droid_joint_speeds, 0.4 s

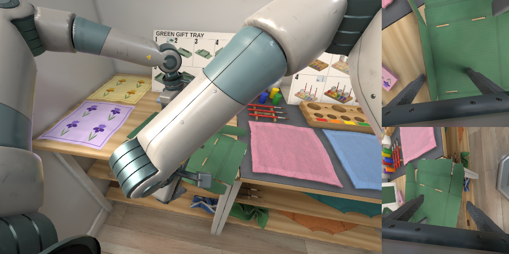R joints 123 -19 -104 125 -96 84 61, 389 124 35, 60 -9 -80, -79 11 -60, 128. L joints 120 43 -125 110 -71 63 138, 579 224 20, 5 -14 -99, -99 14 -6, 127. Torso joints 493. Base. Head 20 42. Camera 131 31 445, 70 25 -67, 34 -94 0

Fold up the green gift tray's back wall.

[-0.01, 0.07, -0.07, -0.01, -0.09, -0.02, -0.09, 0.00, 0.00, 0.00, 0.00, 0.00, 0.00, 0.00, 0.00, 0.00, 0.000, 0.000, 0.000, 0.000, 0.00, 0.00]
